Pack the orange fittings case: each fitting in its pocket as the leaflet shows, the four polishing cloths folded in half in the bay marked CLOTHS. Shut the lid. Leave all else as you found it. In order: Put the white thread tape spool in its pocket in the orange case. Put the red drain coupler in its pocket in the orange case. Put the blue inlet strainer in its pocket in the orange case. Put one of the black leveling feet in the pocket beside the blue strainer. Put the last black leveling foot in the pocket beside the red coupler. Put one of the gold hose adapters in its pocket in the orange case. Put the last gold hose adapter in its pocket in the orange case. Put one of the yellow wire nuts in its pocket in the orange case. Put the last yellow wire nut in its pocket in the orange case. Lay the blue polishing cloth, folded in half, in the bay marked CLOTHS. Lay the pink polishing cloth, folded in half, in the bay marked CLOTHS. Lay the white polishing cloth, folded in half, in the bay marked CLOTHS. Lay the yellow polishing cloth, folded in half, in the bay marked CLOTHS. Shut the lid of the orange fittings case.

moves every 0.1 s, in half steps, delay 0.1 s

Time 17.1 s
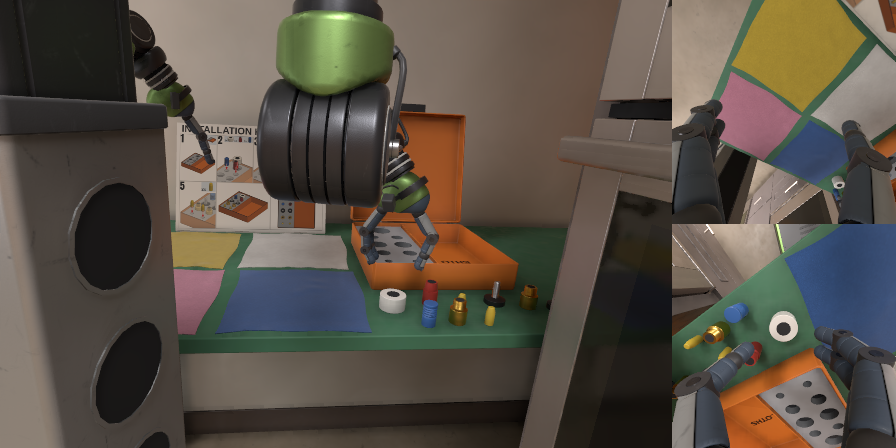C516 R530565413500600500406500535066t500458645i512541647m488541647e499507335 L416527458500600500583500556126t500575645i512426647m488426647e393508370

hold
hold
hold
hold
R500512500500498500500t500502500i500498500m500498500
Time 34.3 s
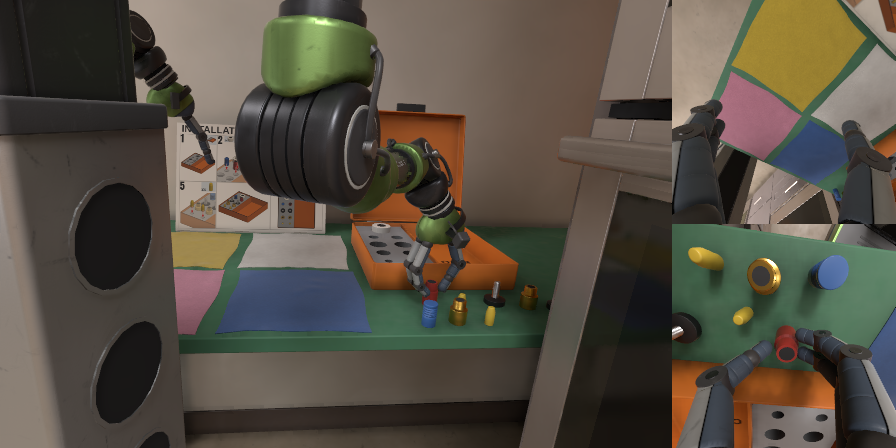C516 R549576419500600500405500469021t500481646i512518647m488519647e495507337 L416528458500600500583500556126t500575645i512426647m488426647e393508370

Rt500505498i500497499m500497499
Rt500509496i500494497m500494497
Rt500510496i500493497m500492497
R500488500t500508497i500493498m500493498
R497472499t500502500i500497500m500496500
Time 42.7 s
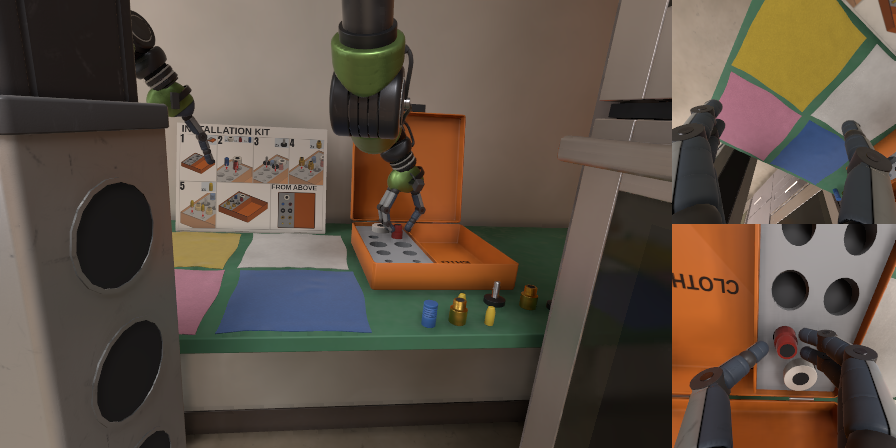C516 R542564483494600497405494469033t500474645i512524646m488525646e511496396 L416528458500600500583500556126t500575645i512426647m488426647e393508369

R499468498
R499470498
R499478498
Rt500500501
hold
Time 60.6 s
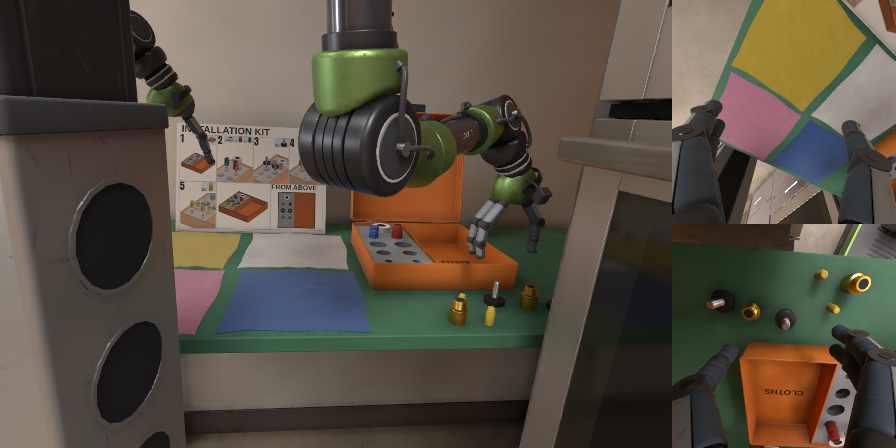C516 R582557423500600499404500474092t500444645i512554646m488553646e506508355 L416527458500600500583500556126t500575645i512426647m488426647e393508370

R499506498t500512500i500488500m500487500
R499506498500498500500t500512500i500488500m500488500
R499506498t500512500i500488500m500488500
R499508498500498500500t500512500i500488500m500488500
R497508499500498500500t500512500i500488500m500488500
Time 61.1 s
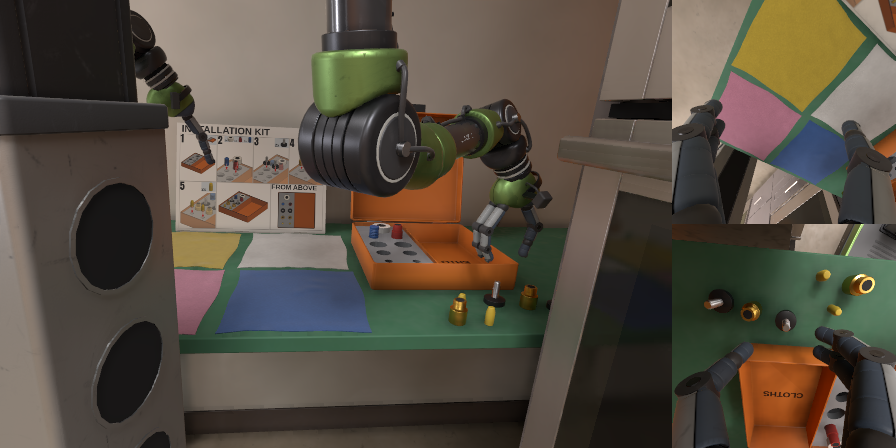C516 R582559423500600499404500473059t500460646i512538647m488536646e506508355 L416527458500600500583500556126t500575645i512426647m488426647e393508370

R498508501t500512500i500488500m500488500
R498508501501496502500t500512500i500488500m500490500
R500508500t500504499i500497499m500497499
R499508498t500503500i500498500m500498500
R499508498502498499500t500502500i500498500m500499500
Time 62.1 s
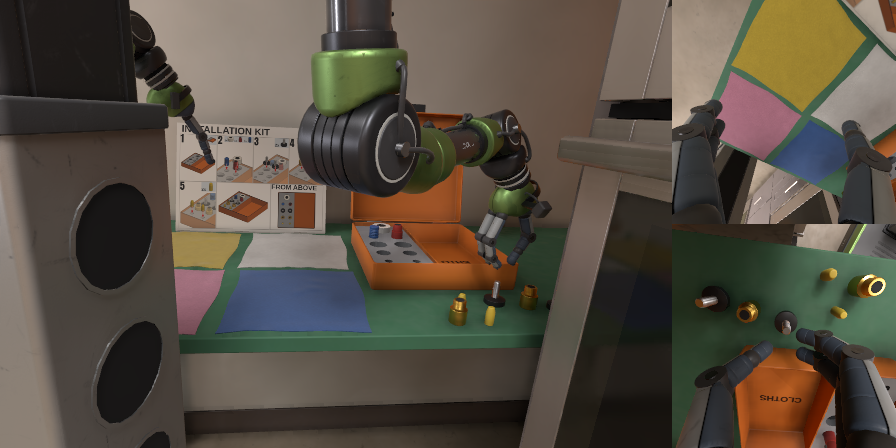C516 R582563424500600500405500469024t500480645i512521646m488520646e506508355 L416527458500600500583500556126t500575645i512426647m488426647e393508370

R499506498t500498501i500500501m500501501
R499506498500498500500
R499506498
R499506498500498500500
R499506498
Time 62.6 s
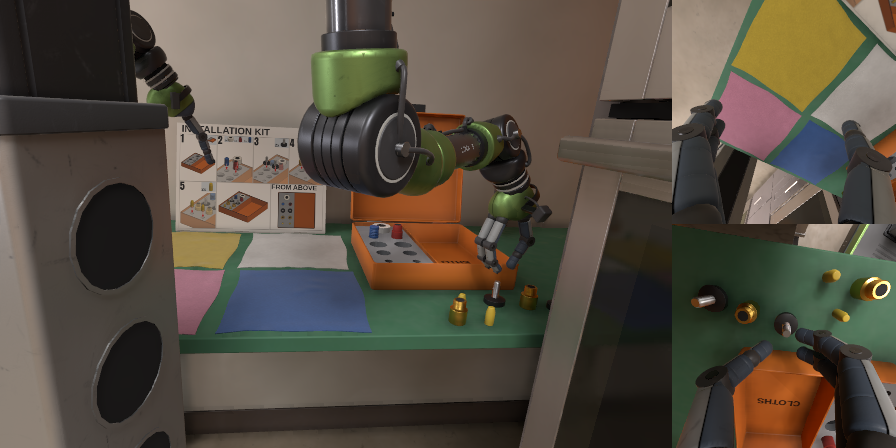C516 R582565424500600500405500467026t500478646i512521647m488521647e506508355 L416527458500600500583500556126t500575645i512426647m488426647e393508370

R499506498500498500500
R499506498
R499506498500498500500
hold
R499504498
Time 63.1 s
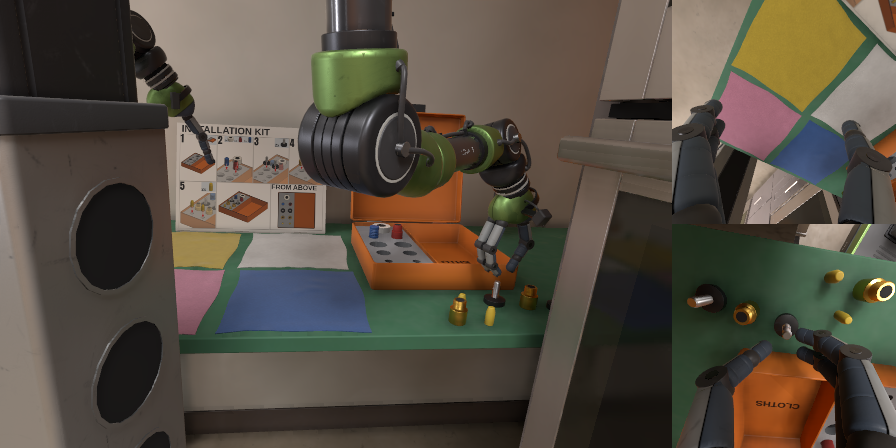C516 R582566424500600500406499466026t500478646i512521647m488521647e506508355 L416527458500600500583500556126t500575645i512426647m488426647e393508370

hold
hold
hold
R497514499502498499500
R497532499
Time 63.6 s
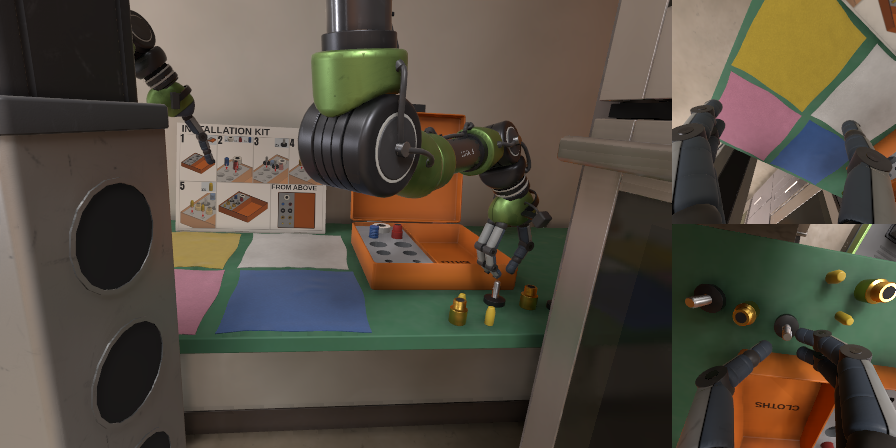C516 R582567424500600500406500466026t500478646i512521647m488521647e506508355 L416527458500600500583500556126t500575645i512426647m488426647e393508370

R497546499
R497548499
R497534499
hold
hold
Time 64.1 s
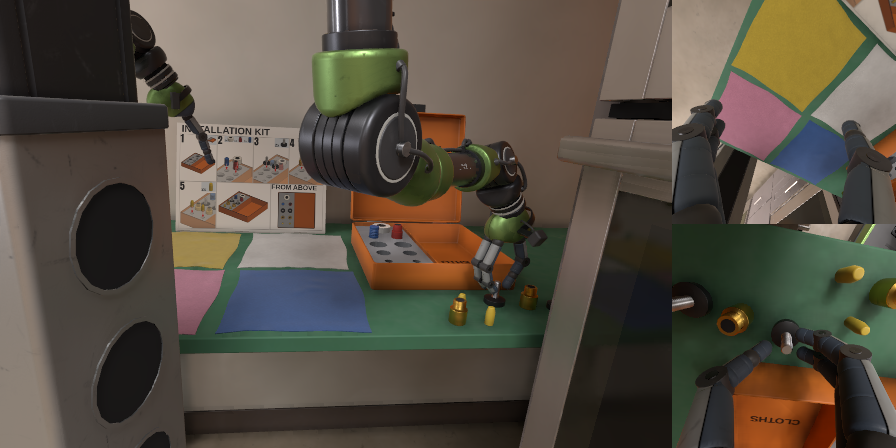C516 R582575424500600500406500465026t500478646i512521647m488521647e506508355 L416527458500600500583500556126t500575645i512426647m488426647e393508370

hold
R499498498
hold
Rt500505500i500494500m500495500
R501498497499502498500
Rt500505500i500494500m500495500
Rt500505500i500494500m500495500
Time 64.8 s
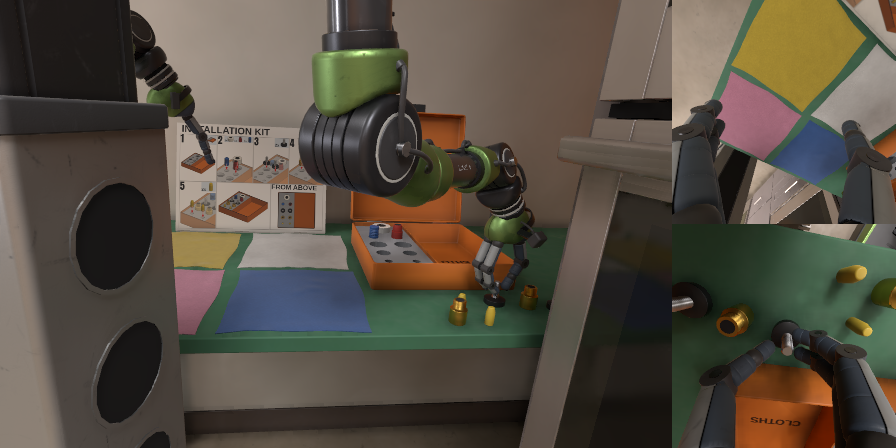C516 R582575424500600500406500466016t500483646i512516647m488517647e506508355 L416527458500600500583500556126t500575645i512426647m488426647e393508370

Rt500505500i500494500m500495500
Rt500505500i500494500m500495500
Rt500505500i500494500m500495500
Rt500505500i500494500m500495500
R500500500t500501500i500499500m500494500
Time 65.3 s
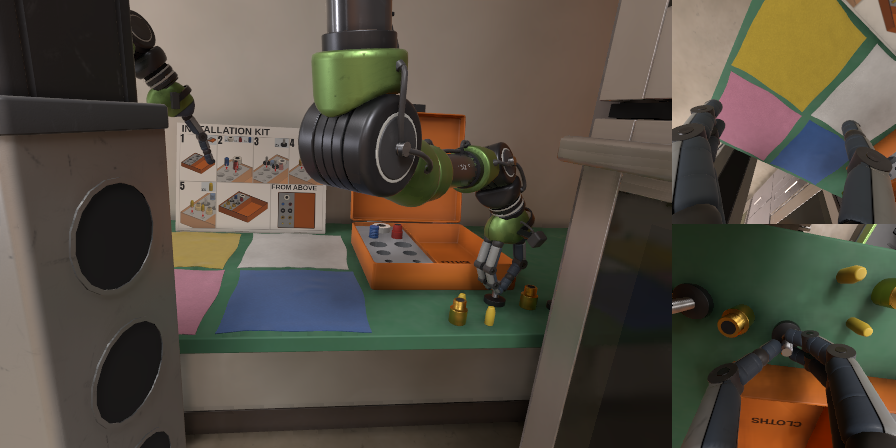C516 R582575423501600500406501466004t500489646i512508648m488511647e506508355 L416527458500600500583500556126t500575645i512426647m488426647e393508370

Rt500503498i500497498m500497498
Rt500507497i500494497m500496498
Rt500508496i500493497m500495497
Rt500506497i500495498m500496498
hold
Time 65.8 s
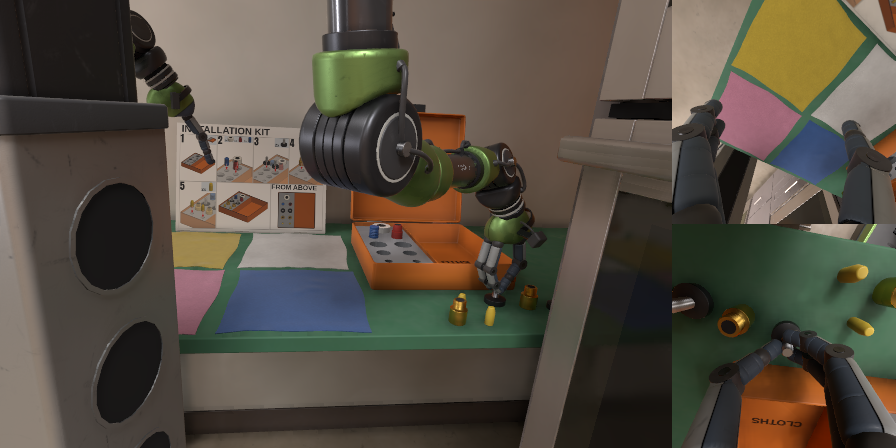C516 R582575424501600500406501466001t500490645i512507647m488510647e507508356 L416527458500600500583500556126t500575645i512426647m488426647e393508370

R497494499t500505498
R497480499
R497460499
R499444498
R499432498
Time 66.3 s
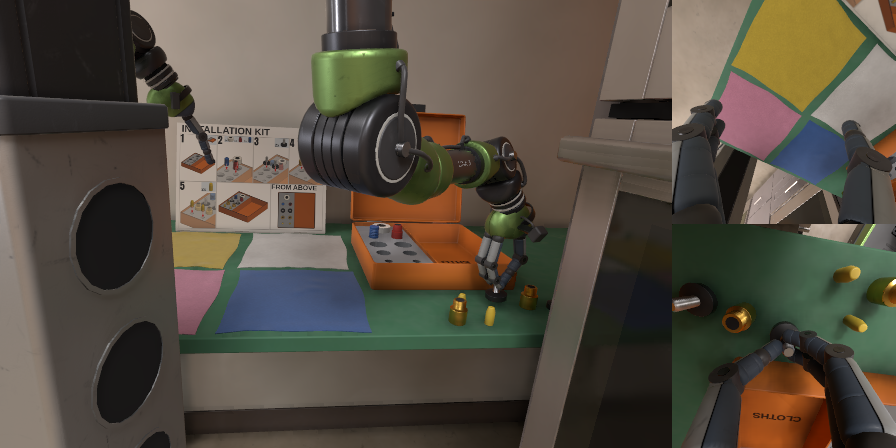C516 R582570424501600500406501466001t500490645i512507647m488510646e506508355 L416527458500600500583500556126t500575645i512426647m488426647e393508370

R494424502
R486418509
R471420521
R458428531500502500500
R447452542
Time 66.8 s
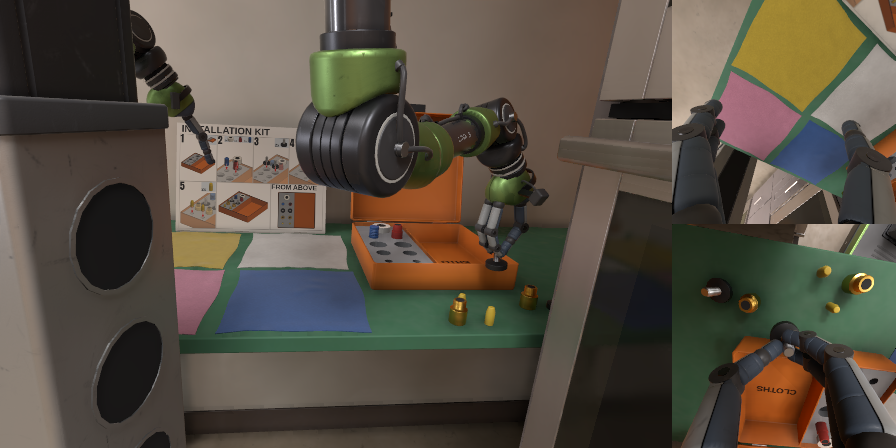C516 R579555427501600500406501466001t500491645i512507646m488510647e506508355 L416527457500600500583500556126t500575645i512426647m488426647e393508370

R440474548
R432492553
R425496560501502502500
R418498564
R416498569
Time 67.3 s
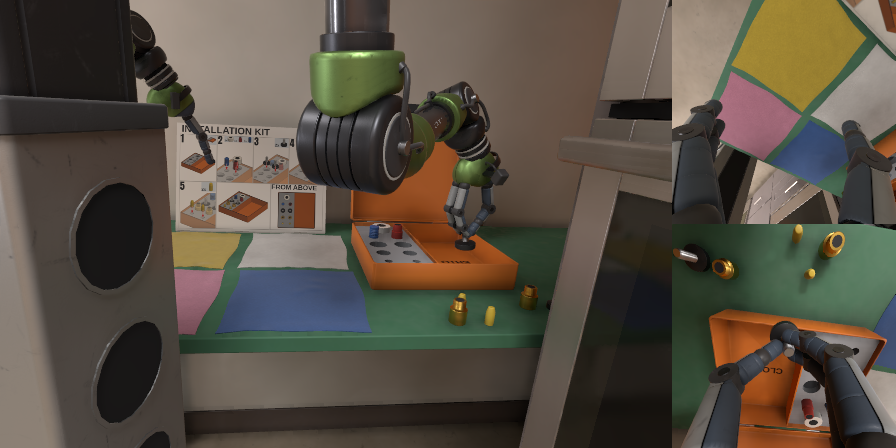C516 R564551438501600500405501468000t500491645i512506646m488510647e506507358 L416527458500600500583500556126t500575645i512426647m488426647e393508370

R412498571
R410498571500502500500
R412498571
R413498568
R420498563
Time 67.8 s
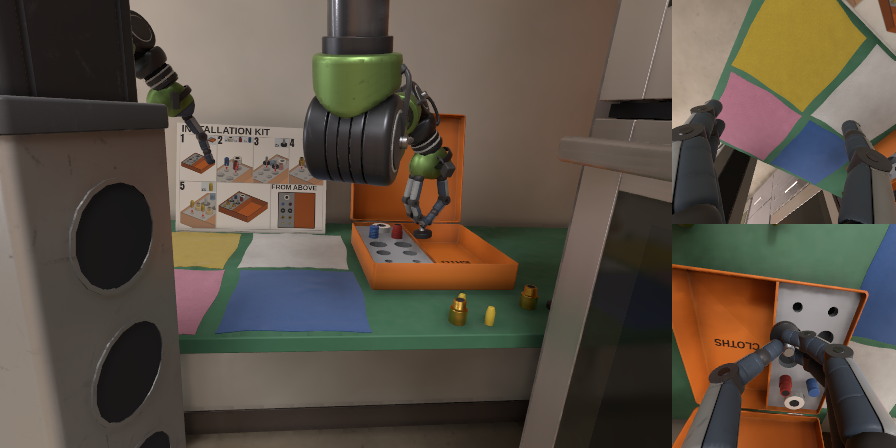C516 R546551454501600500405501469000t500491645i512506646m488510647e506507365 L416528458500600500583500556126t500575645i512426647m488426647e393508369

R425498558501502502500
R433500551
R442502546
R450508539
R459514533
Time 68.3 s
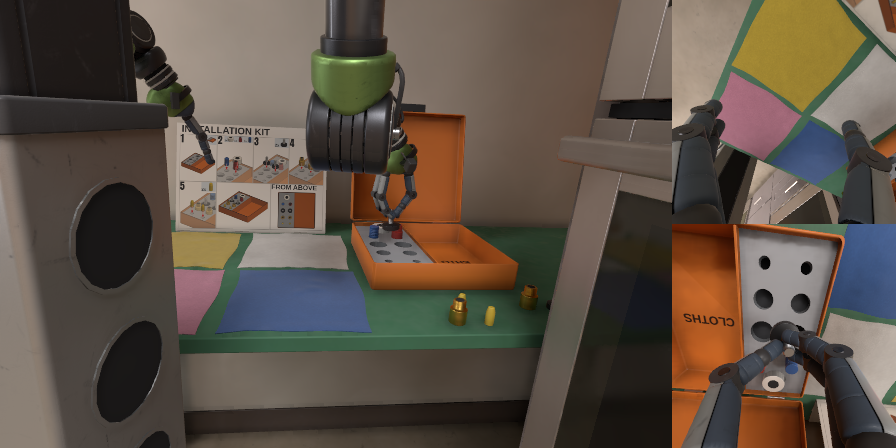C516 R532552465501600500405501470000t500491645i512506646m488510647e504505374 L416528458500600500583500556126t500575645i512426647m488426647e393508369

R471512521
hold
hold
hold
hold
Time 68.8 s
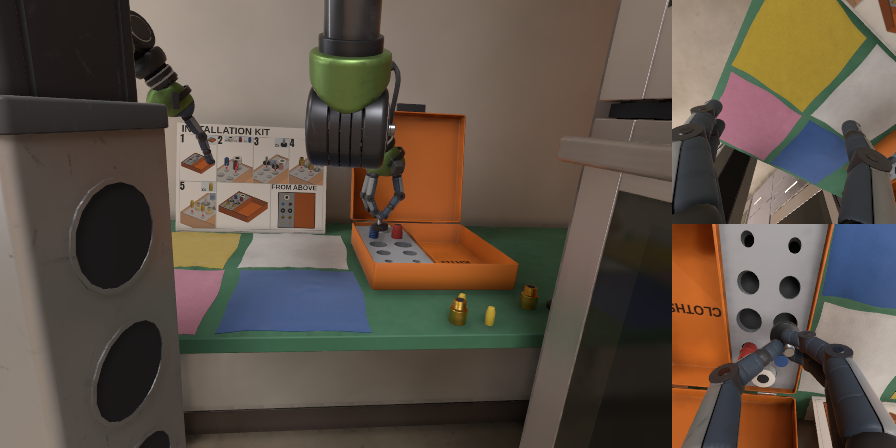C516 R529554468500600500405500470000t500491645i512506646m488510647e504504376 L416527458500600500583500556126t500575645i512426647m488426647e393508369

hold
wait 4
R501514497499500504500
R504530499498500511500
R506542498497500516500
R506542498497500516500
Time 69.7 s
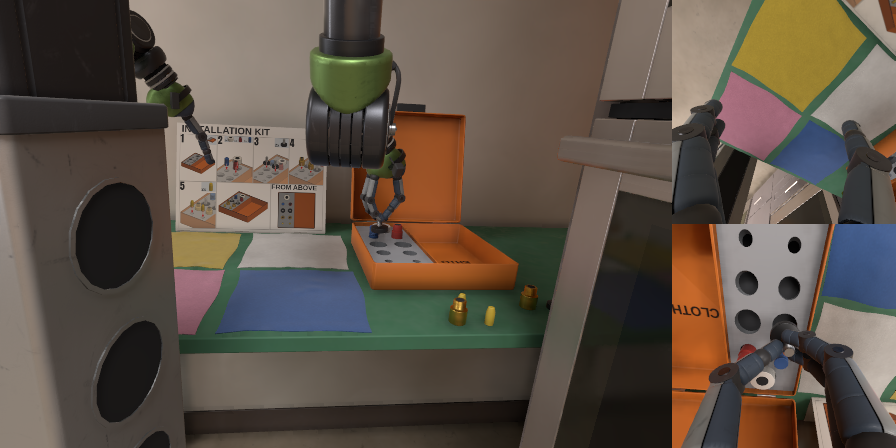C516 R529557468497600499405497470000t500491645i512506646m488510647e505504377 L416527458500600500583500556126t500575645i512426647m488426647e393508369

R505530496t500505498i500496498m500495498
R502514499500500506500
hold
R499498498
hold
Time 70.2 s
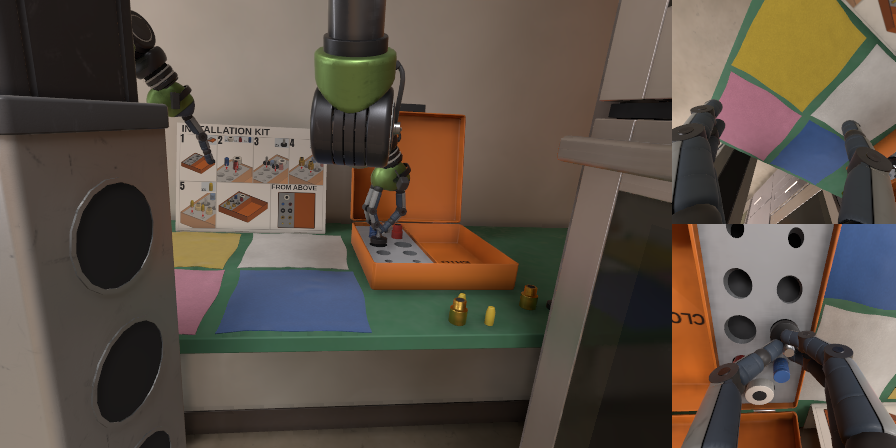C516 R530562468490600498405490470000t500491645i512505646m488510647e505504378 L416527458500600500583500556126t500575645i512426647m488426647e393508369

hold
R499500498
R499504498
R499506498
R499508498
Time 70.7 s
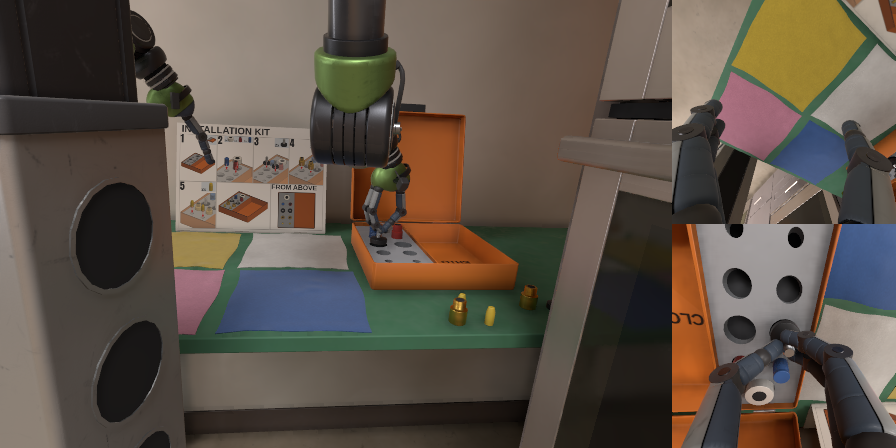C516 R530562468490600498405490470000t500491645i512505645m488510647e505504378 L416528458500600500583500556126t500575645i512426647m488426647e393508369

R499508498
R499508498
R499508498
R499508498
R499498498t500505498
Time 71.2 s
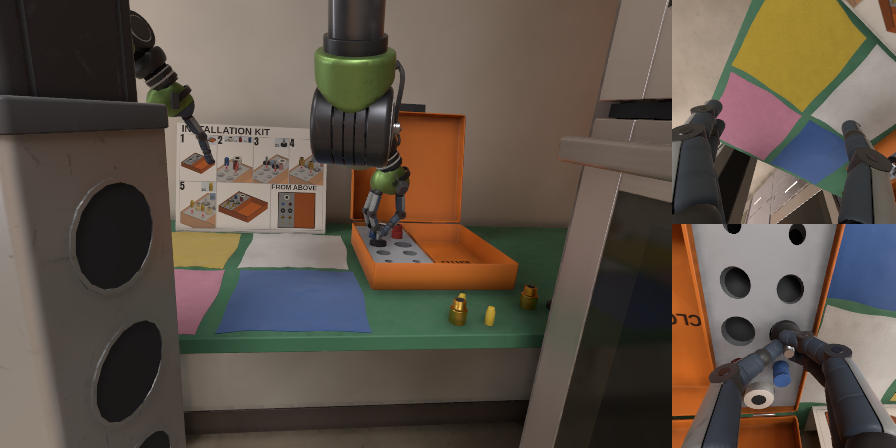C516 R530564468490600498405490470000t500491645i512503645m488510646e505504378 L416527458500600500583500556126t500575645i512426647m488426647e393508369

Rt500506498
hold
hold
hold
hold
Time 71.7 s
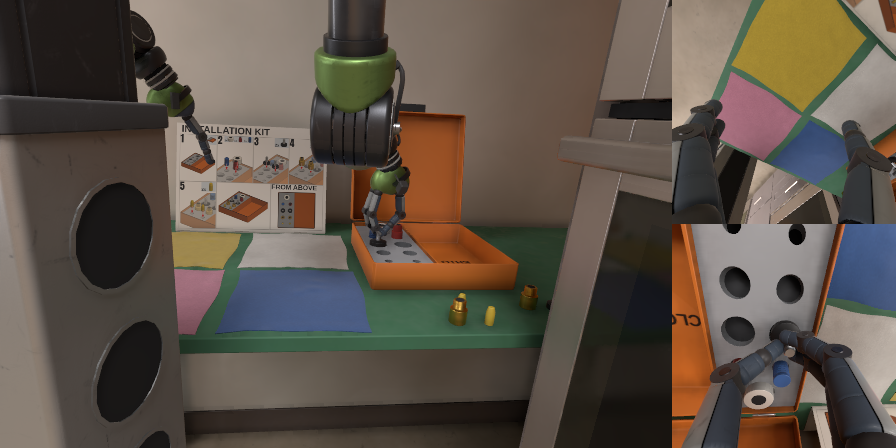C516 R529564468490600498405490470000t500492645i512504645m488510647e505504378 L416528458500600500583500556126t500575645i512426647m488426647e393508369

Rt500504498m500495498
hold
hold
Ri500499500
hold
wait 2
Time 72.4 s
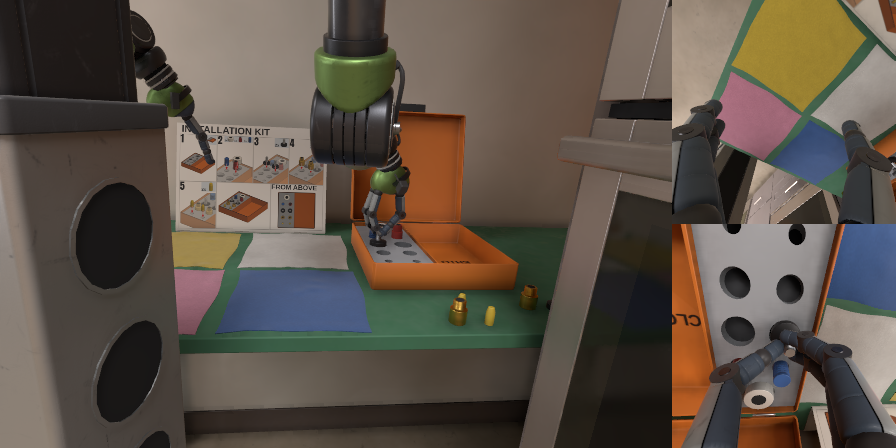C516 R529564468490600498405490470000t500492644i512504646m488511647e505504378 L416528458500600500583500556126t500575645i512426647m488426647e393508369

R502496499
R502498499
R502500499
R499504498
R499506498
R499506498
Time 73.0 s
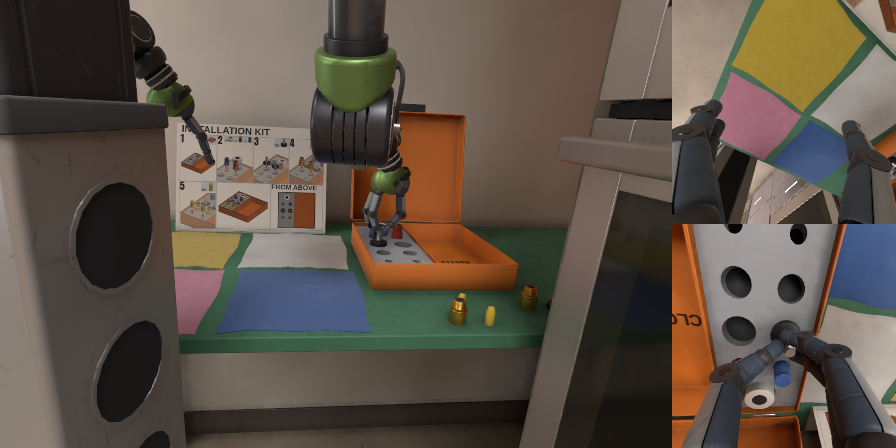C516 R530564468490600498405490470000t500492644i512504646m488511647e505504378 L416528458500600500583500556126t500575645i512426647m488426647e393508369

R499508498
R499506498
R499508498
R499506498
R499508498
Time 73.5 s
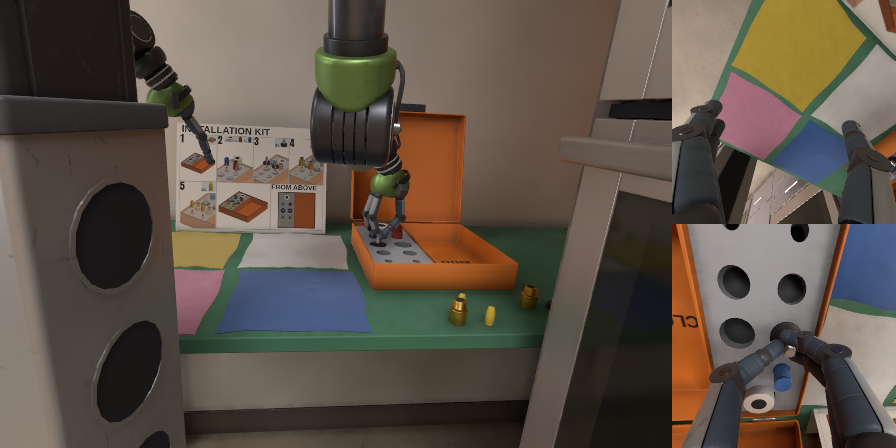C516 R530566468490600498405490470000t500492644i512504646m488511647e505503378 L416528458500600500583500556126t500575645i512426647m488426647e393508369

R499506498
R499506498
hold
R499498498t500505498i500498499m500494498
hold
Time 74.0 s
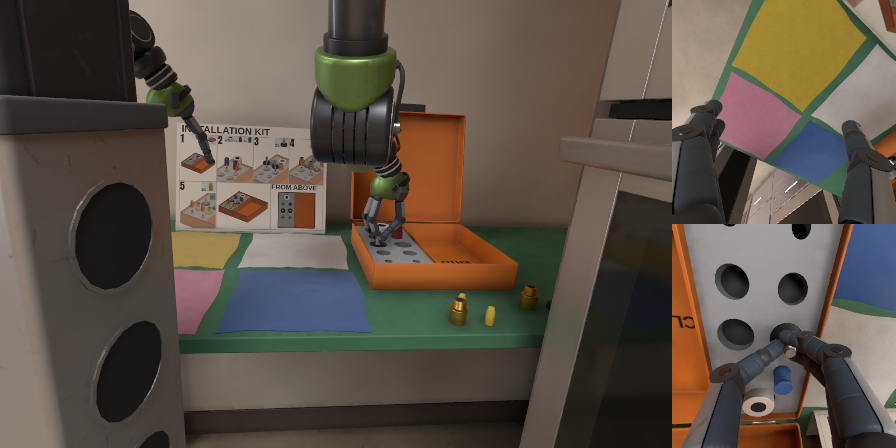C516 R530567468490600498405490470000t500492644i512504645m488511647e505503378 L416527457500600500583500556126t500575645i512426647m488426647e393508369

hold
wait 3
Rt500503499i500499500m500496499
Rt500501500i500499500m500499500
Rt500499500i500501500m500501500
Rt500498500i500503500m500502500
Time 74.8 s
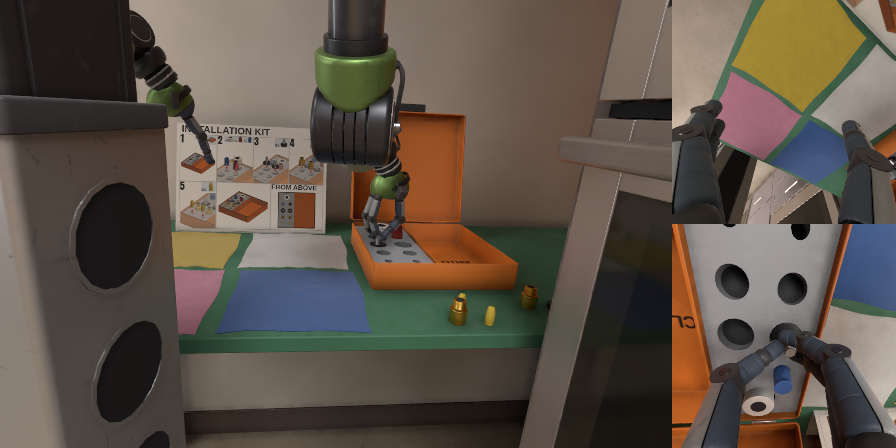C516 R530567468490600498405490470000t500491644i512503645m488512647e505503378 L416527458500600500583500556126t500575645i512426647m488426647e393508369

Rt500496500i500505500m500503500
Rt500494500i500509500m500505499
Rt500491500i500516501m500510499
Rt500492501i500518502m500510500
Ri500517502m500508500
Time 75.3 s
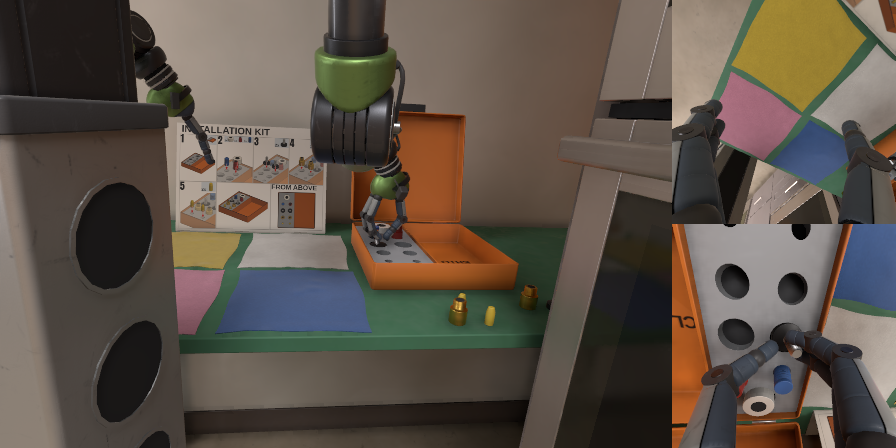C516 R530567468490600498405490470019t500482645i512516645m488521646e505503378 L416527458500600500583500556126t500575645i512426647m488426647e393508369

Rt500497501
R499496498i500500501m500498500
R499488498i500495500m500496500
R501478497
R499470498
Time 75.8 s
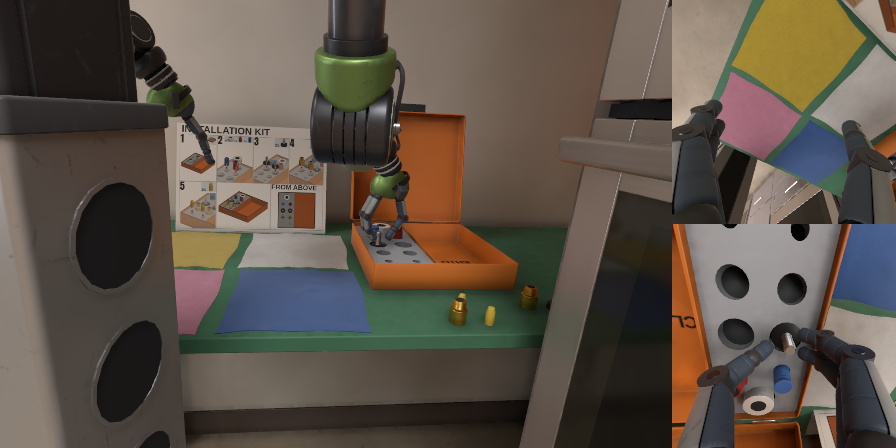C516 R530565468490600498405490470025t500479646i512522647m488521646e505504378 L416528458500600500583500556126t500575645i512426647m488426647e393508369

R499466498
R499468498i500499500
R499472498
hold
hold
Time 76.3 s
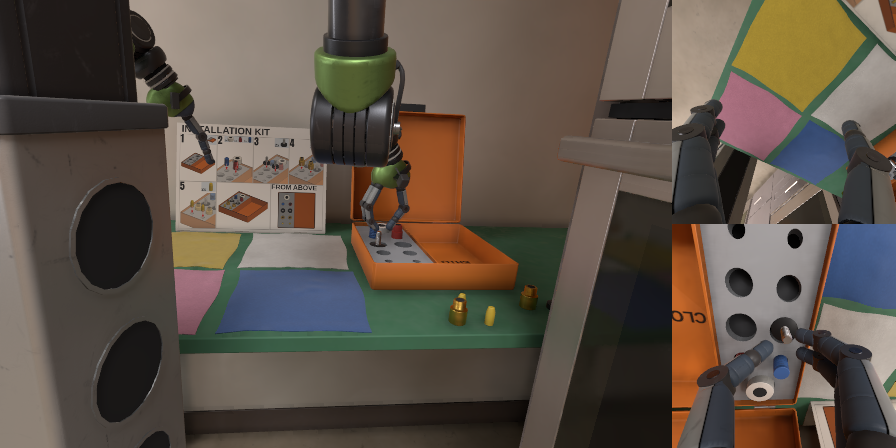C516 R530560468490600498405490470024t500479646i512520646m488520646e505504378 L416528458500600500583500556126t500575645i512426647m488426647e393508369

hold
R512486492501506497500t500498500i500501500m500501500
R524476483501510496500
R537464472500516494500t500499500
R543464466500518494500
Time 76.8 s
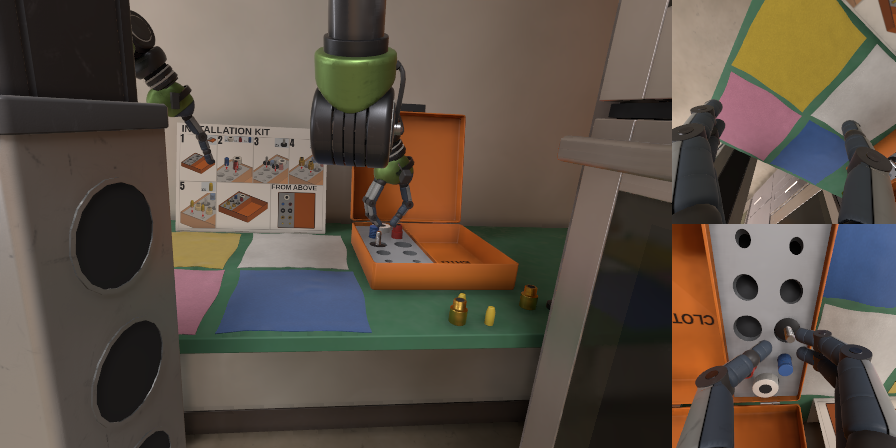C516 R533556466492600499404492474026t500478646i512521646m488521646e506504377 L416528458500600500583500556126t500575645i512426647m488426647e393508369

R550470461498520494500
R556482460499522496500
R563490457499524498500
R571496454499526498500
R578498450500526500500
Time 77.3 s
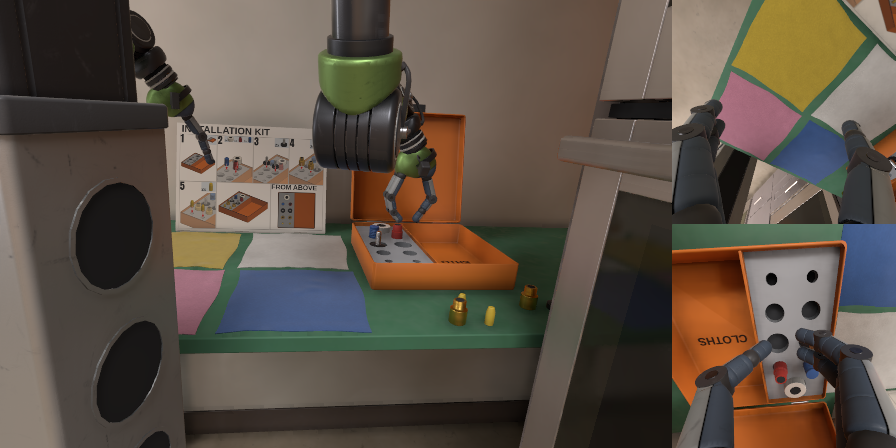C516 R545552458494600500401494490026t500478646i512521646m488521646e508505373 L416528458500600500583500556126t500575645i512426647m488426647e393508369

R583500446500528500500
R589500444500528500500
R592500443499530498500
R596502441499530498500
R596502441499530498500
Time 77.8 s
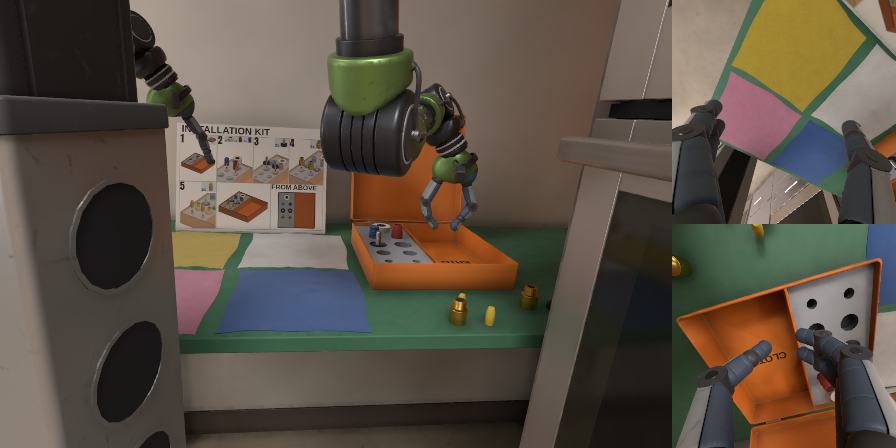C516 R564553447494600501401494511026t500478646i512521646m488521646e511505371 L416527457500600500583500556126t500575645i512426647m488426647e393508369

R598504441500530500500
R596504441500528500500
R594504442500528500500
R593504445499526498500
R590504448499526498500
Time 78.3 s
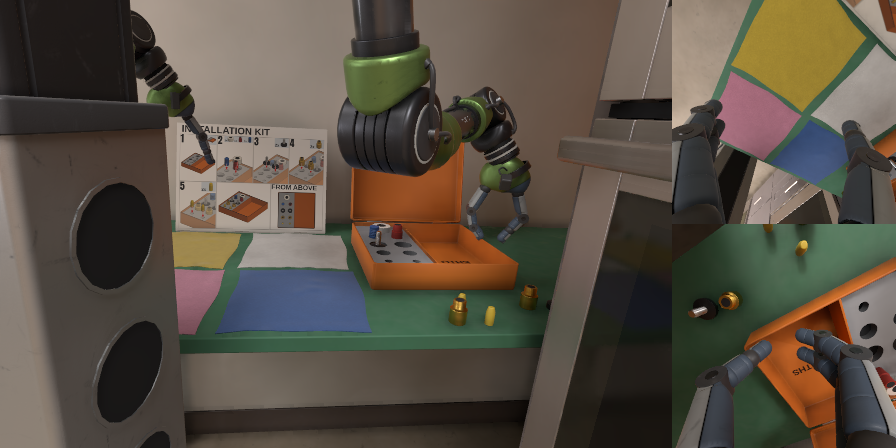C516 R584554435494600502405494532026t500478646i512521646m488521646e518504371 L416527458500600500583500556126t500575645i512426647m488426647e393508369

R584506450499524498500
R577506454499520498500
R572508456499518498500
R563512461499516498500
R556518466499514498500
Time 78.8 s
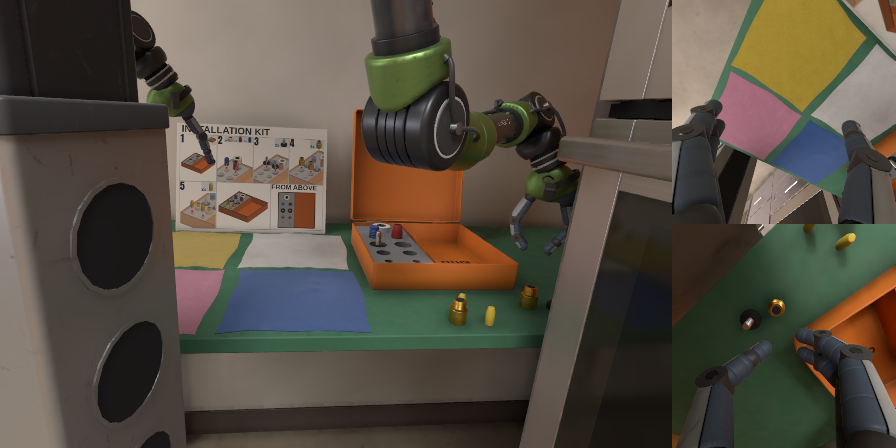C516 R601556425495600503411494546026t500478646i512521646m488521646e525502372 L416527458500600500583500556126t500575645i512426647m488426647e393508369

R549530470499512498500
R544540474499510498500
R536546477499510498500
R531546479
R519546487
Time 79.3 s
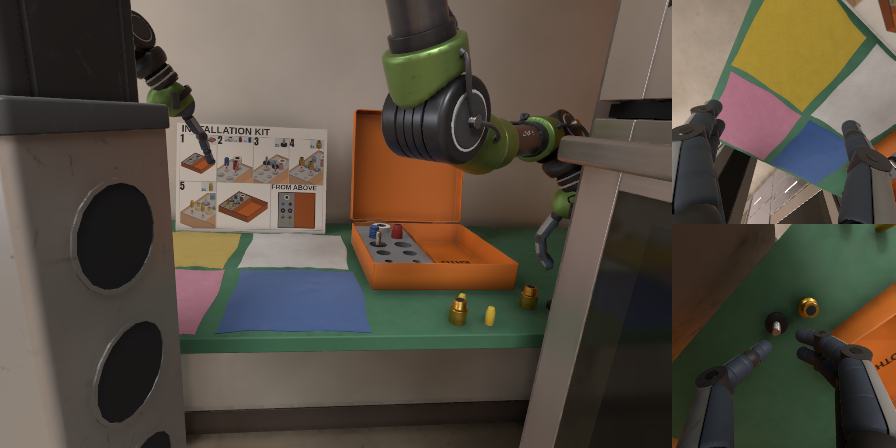C516 R610564420496600503415495552026t500478646i512521646m488521646e531500374 L416527458500600500583500556126t500575645i512426647m488426647e393508369

R510548492
R501548497
R499544498
R497532499
hold
